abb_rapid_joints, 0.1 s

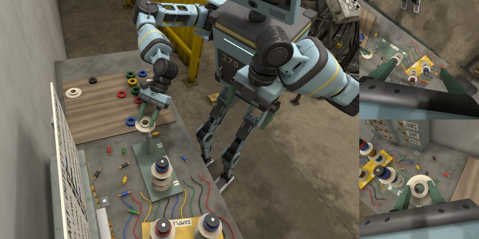R joints 123 24 -106 98 -118 57 69, 613 -47 1025, 62 19 -76, 29 -96 0, 42. L joints 140 39 -87 78 -71 115 -136, 507 268 1258, 0 0 -100, 0 100 0, 110. Torso joints 451. Base. Camera 1015 463 1755, -51 -44 -74, -72 69 9
T_ROB_R: MoveAbsJ [123.3,24.1,-106.4,97.7,-118.4,57.4,69.3], vmax, fine, tool0;
T_ROB_R: g_MoveTo 42.4;
T_ROB_L: MoveAbsJ [140.5,38.9,-86.6,77.8,-70.8,115.4,-136.0], vmax, fine, tool0;
T_ROB_L: g_MoveTo 110.0;
Set_torso [451.1];
Set_base [0.0,0.0,0.0];

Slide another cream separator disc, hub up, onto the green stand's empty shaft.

T_ROB_R: MoveAbsJ [123.1,21.8,-106.3,97.2,-119.1,58.1,71.1], vmax, fine, tool0;
T_ROB_R: g_MoveTo 32.4;
T_ROB_L: MoveAbsJ [140.7,38.8,-86.5,77.8,-70.7,115.5,-136.0], vmax, fine, tool0;
Set_base [0.0,0.1,0.0];
